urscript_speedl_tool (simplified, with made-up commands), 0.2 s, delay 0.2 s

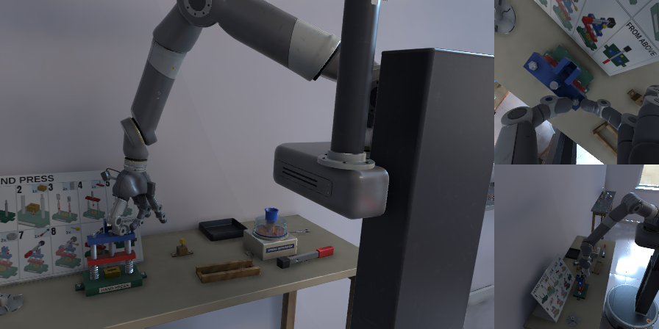R -305 412 1005, -10 99 0, 37 4 93, 13, tips 0 -19 158, 30 122 160, 0 16 160, -30 120 161. Base. Camera 558, 1 20 98, 100 -5 0

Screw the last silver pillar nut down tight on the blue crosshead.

speedl(in_tool([0.000, 0.004, -0.001, 0.02, 0.02, -0.74]), a=5)
rq_move(244)
set_thumb([0.000, 0.000, 0.000])
set_index([0.000, 0.000, 0.000])
set_middle([0.000, -0.015, 0.001])
set_ring([0.000, 0.000, 0.000])
set_base([0.000, 0.000, 0.00])
